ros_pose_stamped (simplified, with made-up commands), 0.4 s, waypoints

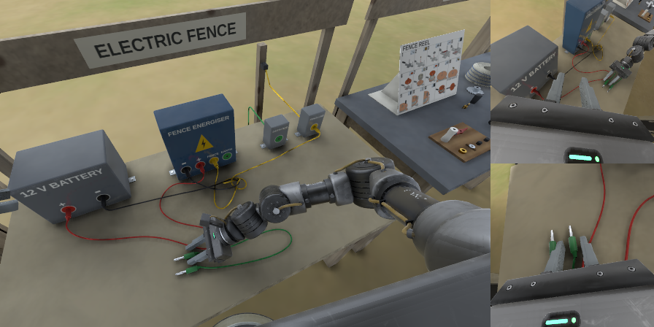R 374 76 17, -3 82 -57, 100 3 0, 30. L 458 375 299, 51 -64 -57, -79 -62 -1, 30. Base. Camera 125 -18 680, 62 -16 -77, -25 -97 0
right_pose: {position: {x: 0.3744, y: 0.0763, z: 0.0166}, orientation: {x: -0.618, y: -0.636, z: -0.321, w: 0.332}}
right_gripper: {position: 0.0304}
left_pose: {position: {x: 0.4576, y: 0.3747, z: 0.2987}, orientation: {x: 0.798, y: -0.388, z: 0.416, w: 0.199}}
left_gripper: {position: 0.0304}
base: {forward: 0.0000, left: 0.0000, turn_left: 0.000}

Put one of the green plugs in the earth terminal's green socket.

right_pose: {position: {x: 0.3747, y: 0.0771, z: 0.0143}, orientation: {x: -0.618, y: -0.636, z: -0.322, w: 0.332}}
left_pose: {position: {x: 0.4567, y: 0.3745, z: 0.2993}, orientation: {x: 0.798, y: -0.389, z: 0.416, w: 0.198}}
base: {forward: 0.0005, left: 0.0000, turn_left: -0.001}
